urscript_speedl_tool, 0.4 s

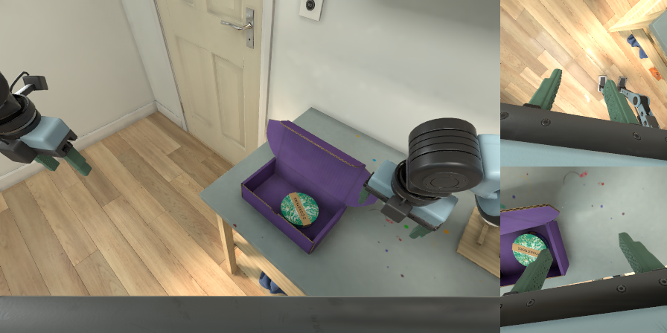R 268 424 237, 17 97 16, 71 0 -71, 94. L -357 369 312, 0 99 13, 99 2 -16, 60. Base. Head 0 50. Camera 615, 0 76 65, 100 0 0

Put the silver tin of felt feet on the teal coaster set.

speedl(in_tool([0.200, 0.212, 0.024, 0.00, -0.04, -0.01]), a=5) # right
rq_move(47) # right
speedl(in_tool([0.000, 0.000, 0.000, 0.00, 0.00, 0.00]), a=5) # left
rq_move(117) # left
set_base([0.000, 0.000, 0.000])
set_head([0.00, 0.00])
